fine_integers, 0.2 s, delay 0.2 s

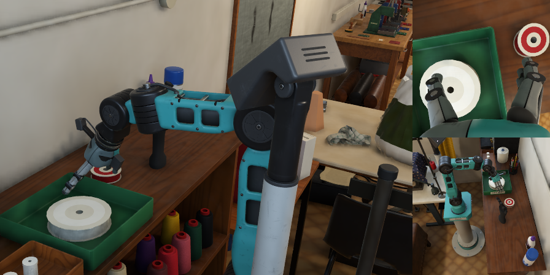R 430 -9 79, 46 -11 -88, -12 -99 6, 106, tips 0 -74 115, 19 70 119, 0 67 120, -19 70 119. Camera -227 869 669, 36 -84 -40, -90 -42 7
43035,-934,7876,29640,-1597,7364,10590,0,-7381,11528,1935,7001,11908,0,6741,12029,-1934,6951,11889

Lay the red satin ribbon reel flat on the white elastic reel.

46441,-9667,7766,28331,-3197,8917,10301,0,-5845,12217,1935,5958,12379,0,5685,12326,-1935,5663,12320
